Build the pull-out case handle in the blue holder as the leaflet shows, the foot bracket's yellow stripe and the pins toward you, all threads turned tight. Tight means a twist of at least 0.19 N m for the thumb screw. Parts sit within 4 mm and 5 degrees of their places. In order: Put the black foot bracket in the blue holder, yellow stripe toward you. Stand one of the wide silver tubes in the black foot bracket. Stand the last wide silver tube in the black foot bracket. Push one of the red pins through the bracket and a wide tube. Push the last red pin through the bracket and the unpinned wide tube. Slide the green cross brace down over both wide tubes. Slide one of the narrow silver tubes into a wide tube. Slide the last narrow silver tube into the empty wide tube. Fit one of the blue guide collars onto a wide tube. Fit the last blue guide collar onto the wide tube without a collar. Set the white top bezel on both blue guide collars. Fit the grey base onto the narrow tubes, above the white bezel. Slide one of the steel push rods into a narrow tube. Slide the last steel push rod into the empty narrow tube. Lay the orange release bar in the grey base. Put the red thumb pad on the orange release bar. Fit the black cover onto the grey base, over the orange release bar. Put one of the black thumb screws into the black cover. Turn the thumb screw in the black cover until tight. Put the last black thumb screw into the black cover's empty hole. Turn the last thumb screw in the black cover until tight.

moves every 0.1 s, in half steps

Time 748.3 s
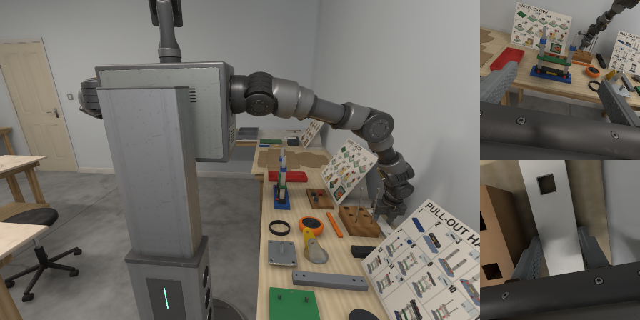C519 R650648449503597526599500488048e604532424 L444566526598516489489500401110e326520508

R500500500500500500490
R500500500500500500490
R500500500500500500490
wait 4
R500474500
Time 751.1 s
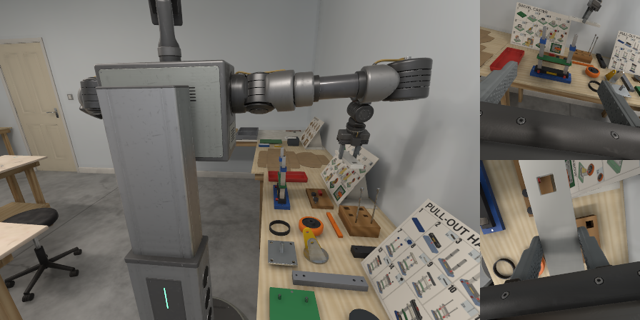C519 R612579474504597526599499488048e605500397 L444566526598516489489500401110e326520508

R427548551
R450578533
R473598518
R492606507
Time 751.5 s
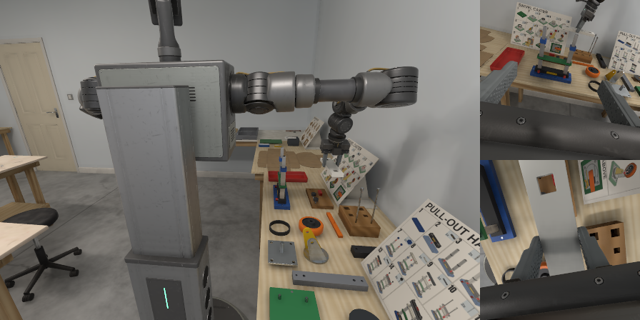C519 R601594482503597526599500488048e607505408 L444566527598516489489500401110e326520508

R500604500
R502590498
R502574498
R502550498
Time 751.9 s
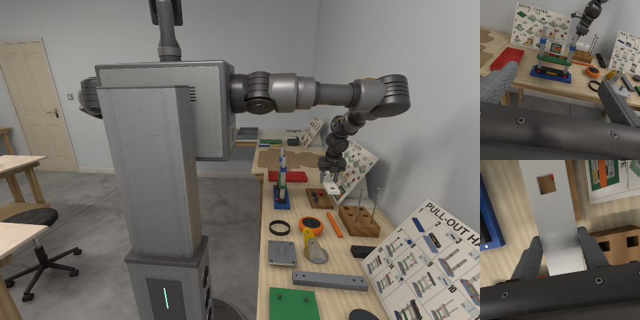C519 R601614483503597526599500488048e607511414 L444566526598516489489500401110e326520508

R502534498
R502516498
hold
hold
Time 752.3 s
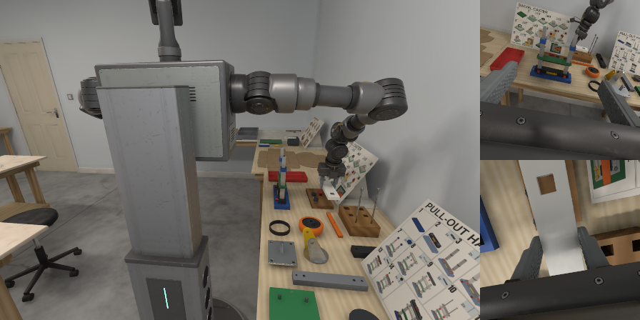C519 R601618482503597526599500488048e607513416 L444566526598516489489500401110e326520508

hold
R500494500 L500496500
R500482498e500484496 L500484500e498488498
R500466498e500468498 L500468498e498470498
R500452498e500454498 L498454498e498454500
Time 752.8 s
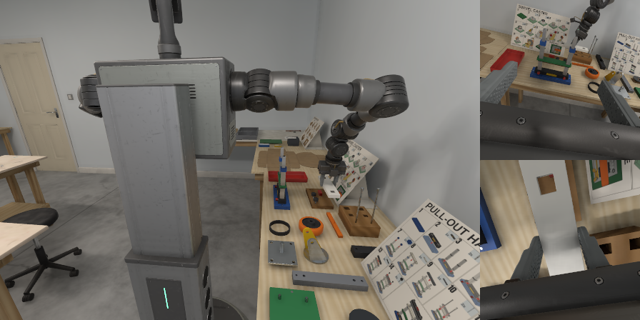C519 R601615482503597526599500488048e607509416 L444562526598515489489500401110e326517508

R498444500e500450496 L498444498e498448500
R498444500e500452496 L498446500e498450500
R500452500e500454498 L500452500e498456500
R500456500e500456500 L500458500e500458500
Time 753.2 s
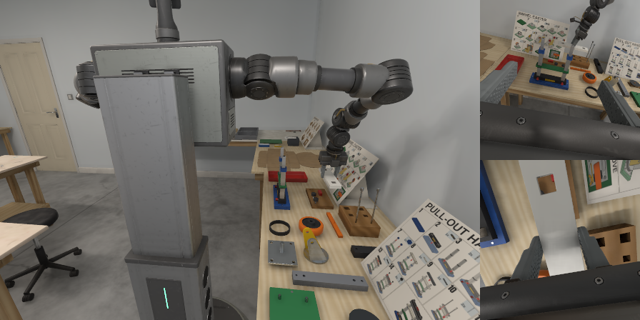C519 R601604482504597526599500488048e607499415 L444551526598515489489500401110e326507507

R500458500e500456500 L500458500e500458500
R500464500e500460502 L500464500e502460502
R500476500e500470504 L498478500e504472502
hold
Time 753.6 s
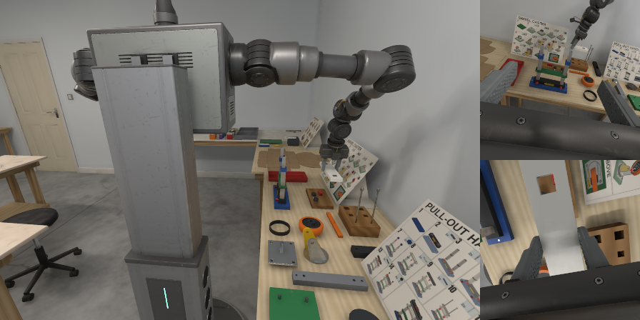C519 R601596482503596526599500488048e607491416 L444544526598516489489500401110e326499508

hold
hold
hold
hold
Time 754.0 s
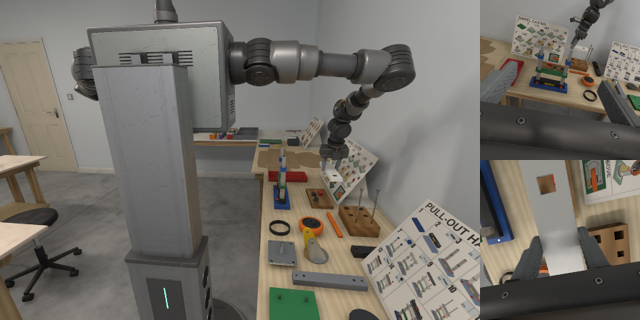C519 R601597483503597526599500488048e607491416 L444544526598516489489500401110e326499508

R481488511
R462476525
R443466540
R427458551
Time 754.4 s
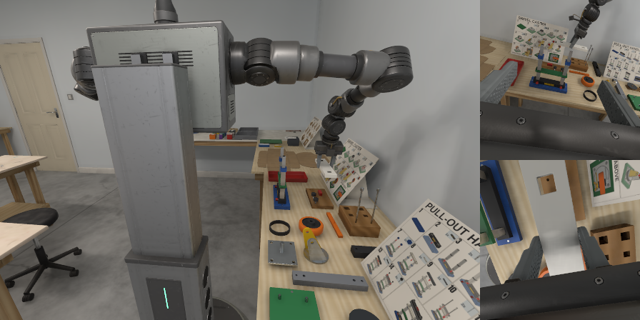C519 R594593487503596526599500488048e607492419 L444544526598516489489500401110e326499508

R422454555
R418454556
R420454555
R420454555e487508583
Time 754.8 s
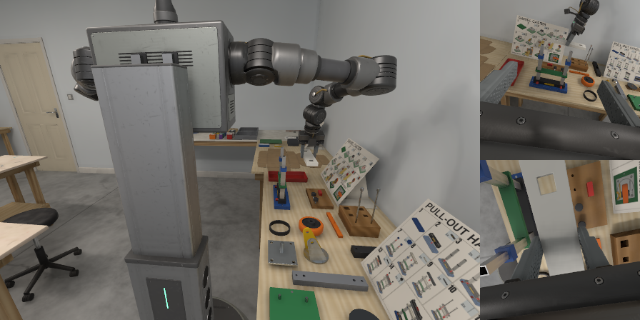C519 R577583499504596526599500488048e606496432 L444544526598516489489500401110e326499508

R420454555
R420454555500502500500
R418456556e469488602
R421464553e467468600
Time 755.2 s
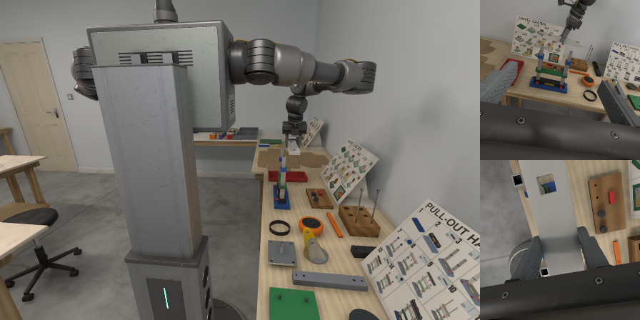C519 R560574510504596526599500487048e600496452 L444544526598516489489500401110e326499508

R444496538e473476572
R471532518e481500539
R490540505e491512515 L502498498
R500532500e498514502
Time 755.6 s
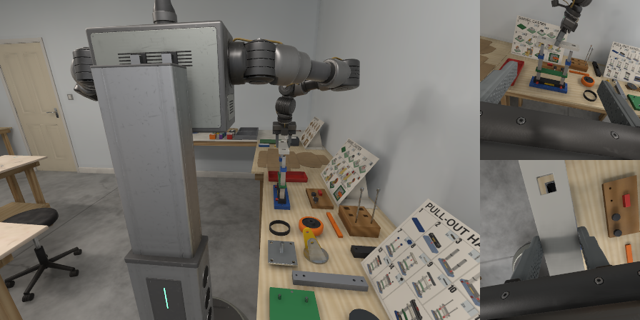C519 R552577516504597526599499487048e596494463 L443544526598515489489500401110e326499508

R502518498e502504498
Re500498500
hold
hold
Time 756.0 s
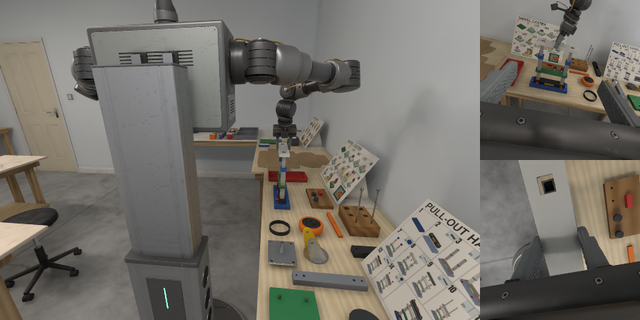C519 R552579516504596526599500487048e596495463 L444544526598516489489500401110e326498508

hold
R502502500500498500500
R502504502
R500506502
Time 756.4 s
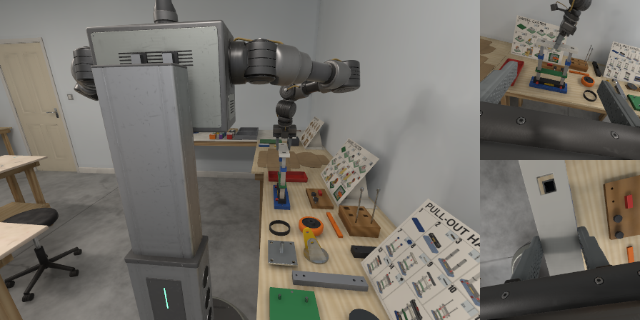C519 R552580516503596526599500488048e596495463 L444544526598516489489500401110e326498508

R498508500
R498510498
R500510498
R500510500
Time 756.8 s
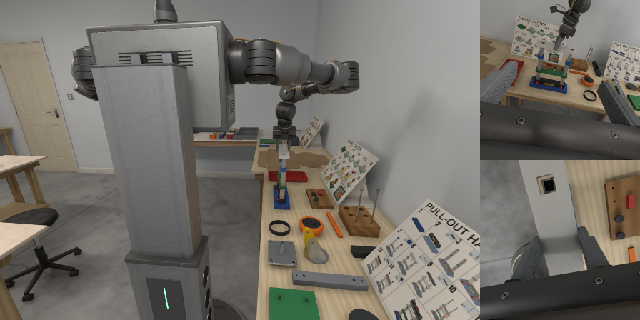C519 R552582516504596526599500488048e595496463 L444544526598515489489500401110e326498508

R500510500
R500510500
R500508500
hold
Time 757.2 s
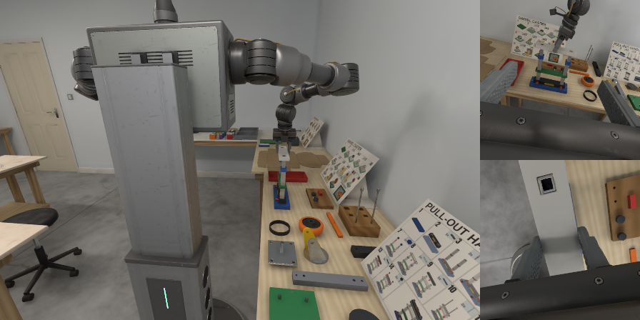C519 R552585516503596526599500488048e595497463 L444544526598516489489500401110e326498508

hold
hold
R500520498
R500540498
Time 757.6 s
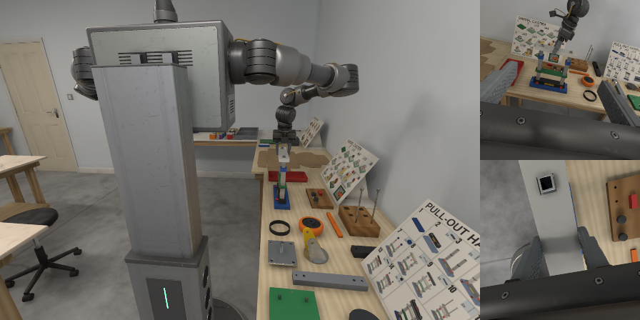C519 R552588516503597526599500488048e595498463 L444544526598516489489500401110e326498508

R500550498
R500548500
R500538500
R500524500
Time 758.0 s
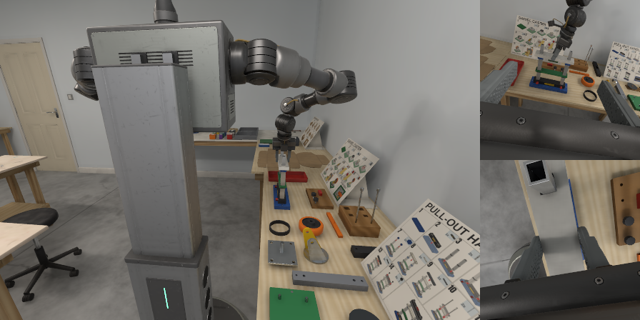C519 R552597516503597526599500488048e594504463 L444544526598516489489500401110e326498508

R500512498
hold
hold
hold
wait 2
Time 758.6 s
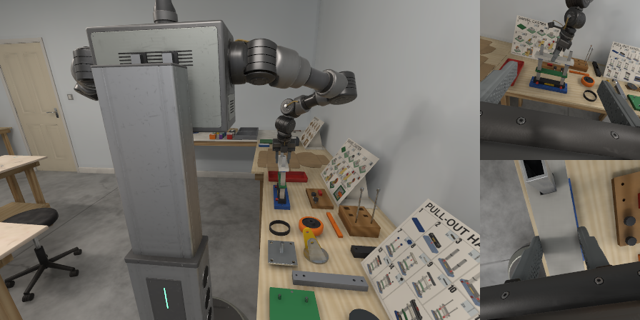C519 R552598516503596526599500488048e594505463 L444544526598516489489500401110e326498508

R500502500500500500510
hold
hold
R500500500
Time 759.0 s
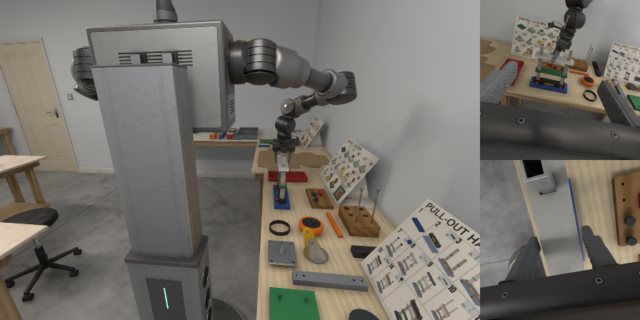C519 R552598516503596526599500488058e594505463 L444544526598516489489500401110e326498508

R500486500
R500464500
R512450493
R537450482498502500500
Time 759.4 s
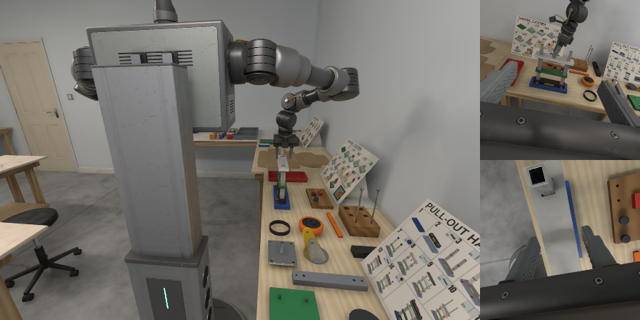C519 R554590515503596526599500488058e595502461 L444544526598515489489500401110e326498508

R558468472498516502490
R570492467494538506500
R573512459493556509500
R575518447493568511500
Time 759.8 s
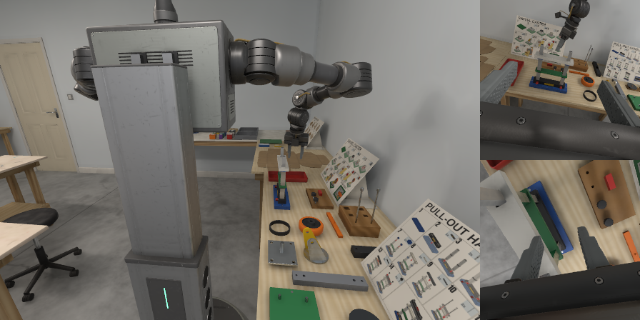C519 R569589507506598521591503459048e600498451 L444544526598516489489500401110e326498508

R565516427491574511500
R548512413491576511500
R530508402491576511500
R515506397491576511500
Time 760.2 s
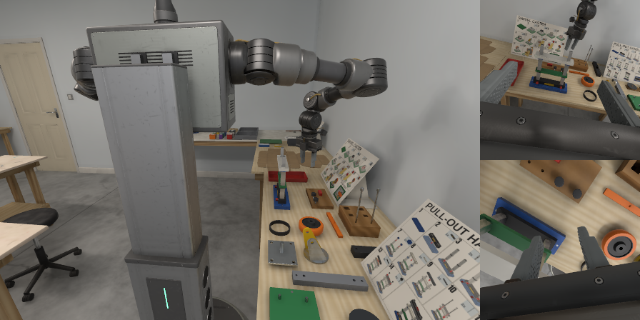C519 R578592489507599511555505416048e604497438 L444544526598515489489500401110e326498508

R503504398493574511500
R495502396491576511500
R489500402491572511500
R488500415493562511500
